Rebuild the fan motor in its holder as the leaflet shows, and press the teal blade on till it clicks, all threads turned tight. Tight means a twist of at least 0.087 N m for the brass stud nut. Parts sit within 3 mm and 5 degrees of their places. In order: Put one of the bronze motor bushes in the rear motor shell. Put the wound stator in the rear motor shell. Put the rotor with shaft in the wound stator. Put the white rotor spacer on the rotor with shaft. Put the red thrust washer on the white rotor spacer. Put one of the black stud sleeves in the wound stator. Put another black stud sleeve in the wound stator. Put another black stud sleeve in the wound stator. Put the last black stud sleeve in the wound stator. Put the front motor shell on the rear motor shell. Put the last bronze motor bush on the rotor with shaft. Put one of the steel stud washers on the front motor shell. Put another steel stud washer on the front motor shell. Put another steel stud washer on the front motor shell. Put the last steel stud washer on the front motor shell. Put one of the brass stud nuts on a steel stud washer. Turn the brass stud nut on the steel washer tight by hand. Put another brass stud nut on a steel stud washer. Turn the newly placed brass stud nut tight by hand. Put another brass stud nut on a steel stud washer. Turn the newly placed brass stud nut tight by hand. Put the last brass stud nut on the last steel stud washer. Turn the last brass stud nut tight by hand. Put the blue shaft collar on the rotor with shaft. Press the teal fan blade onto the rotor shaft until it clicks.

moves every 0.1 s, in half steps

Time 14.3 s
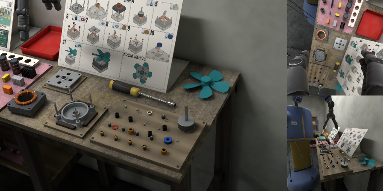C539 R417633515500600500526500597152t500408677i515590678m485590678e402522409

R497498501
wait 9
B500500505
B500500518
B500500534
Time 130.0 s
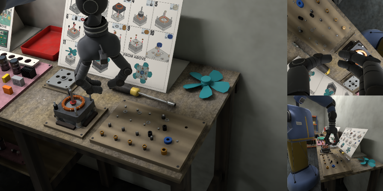C539 R465672477499600500401499483015t500481658i515518660m485518660e436552378

R593514455499532497500
R592514457499530497500
R593514455499530497500
R587514457499530497500e508524498
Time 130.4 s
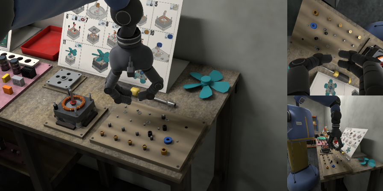C539 R486675467499600501400499507015t500481658i515518660m485518660e438558374

R581514460499528497500e507518504
R569514469499524497500e510522507
R556520473499520497500
R539522483499514497500
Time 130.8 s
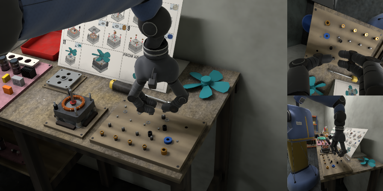C539 R499679461499600501402499522015t500481658i515518660m485518660e439562375

R524524490499508497500
R511520497499504497500
R503516499
R500510500
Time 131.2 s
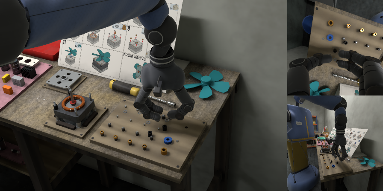C539 R503684459500600500403500526015t500481658i515518660m485518660e440566375

R497508501
R497504501
R497502501
hold
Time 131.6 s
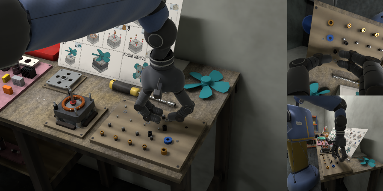C539 R503686459500600500403500526015t500481658i515518660m485518660e441567375

hold
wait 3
R499508502
R500518500
R500518500
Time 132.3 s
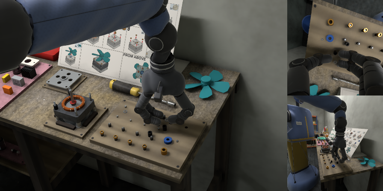C539 R503688459500600500403500526015t500481658i515518660m485518660e441568375

R499512502
R496508503
R496504503
R499502502
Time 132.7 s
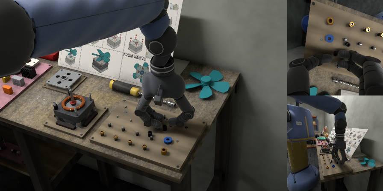C539 R503690459500600500403500526015t500481658i515518660m485518660e441570375

R499502502
Rt500505500i500495500m500495500
hold
Rt500505500i500495500m500495500
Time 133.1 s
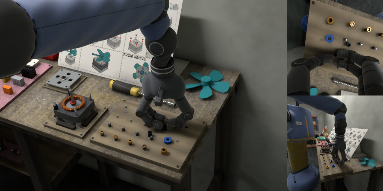C539 R504691459500600500403500526008t500484658i515515660m485515660e442570376

Rt500504500i500495500m500495500
Ri500495500m500495500
Rt500498500i500499500m500495500
Rt500500499i500499499m500500499
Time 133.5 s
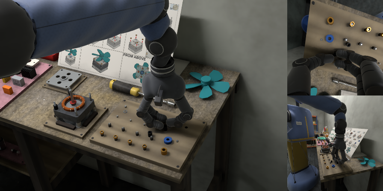C539 R503691459500600500403500526002t500485659i515512661m485509660e442570376

Rt500502498i500498498m500500499
Rt500504499i500497499m500499499
hold
Rt500503499
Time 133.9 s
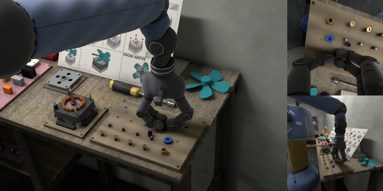C539 R504691459500600500403500526001t500486659i515512661m485508659e442570376

Ri500496498
hold
R497492501
R497484501
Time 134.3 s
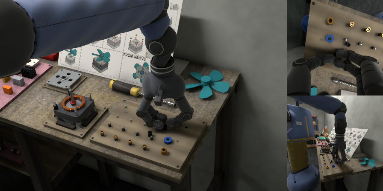C539 R503690459500600500403500526001t500486659i515512661m485508659e442570375

R494474503500502500500
R489464508500506500500
R474460515500512500500e495480502
R451460528500522500500e494474503
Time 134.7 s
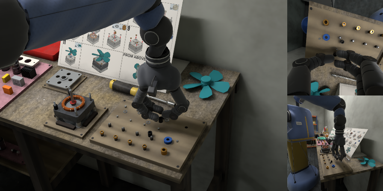C539 R500683461500600501405500533001t500486659i515512661m485508659e440566375

R433462536500530500500e491462509
R421466541499534502500e491466509
R417468544499536502500e496484507
R417470544499538502500e494474511
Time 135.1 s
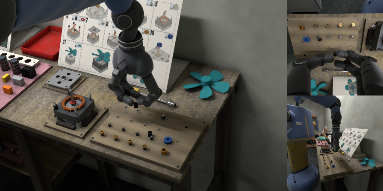C539 R483677469500600500417500556001t500486659i515512661m485508659e438559375

R418470542500538500500e490460518
R416468545500536500500e493472517
R420470543501534503500e498490512
R429474539501532503500e498488512
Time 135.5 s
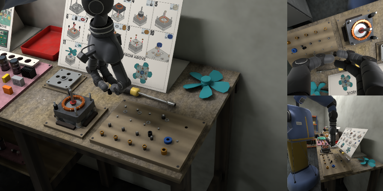C539 R467671477501600500433501574001t500486659i515512661m485508659e436552378

R439480533501528503500e492470523
R451484528499522502500e492470523
R461492522499516502500e499490515
R471502516502512501500e503506506
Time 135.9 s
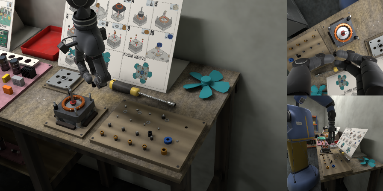C539 R456669483500600500448500585001t500486659i515512661m485508659e435546383

R481508510502508501500
R487510507500504500500
R493510505
R495506504
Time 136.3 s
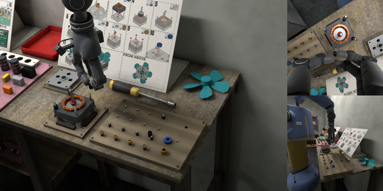C539 R454671484500600500450500587001t500486659i515512661m485508659e435548384

R497504501
R497502501
hold
hold
R499498502
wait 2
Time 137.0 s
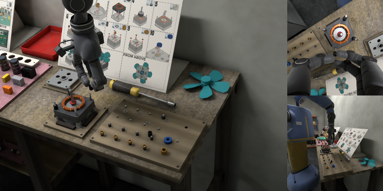C539 R454672484500600500450500587001t500486659i515512661m485508659e436549384

hold
R496498500
R492500498
R490500497
R491504500
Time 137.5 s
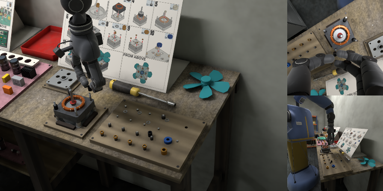C539 R453672483500600500450500587001t500486659i515512661m485508659e436549383

R495506502
R497508501
R499508502
R499508502
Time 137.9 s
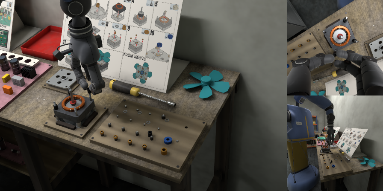C539 R452674483500600500450500587001t500486659i515512661m485508659e436550383

R497508501
R497508501
R497508501
R499508502
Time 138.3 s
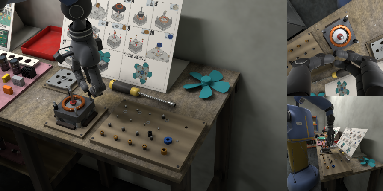C539 R452677483500600500450500587001t500486659i515512661m485508659e437552383

R499508502
R497510501
R499496502
hold
